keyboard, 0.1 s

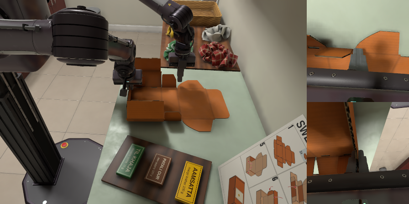R -93 592 737, 0 89 46, -100 0 -1, 3. L 130 598 809, 0 99 -11, 100 0 0, 0. Base. Camera 641, 1 68 74, 100 -1 0

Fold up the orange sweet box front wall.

R> x3 B 9 -15 0.7
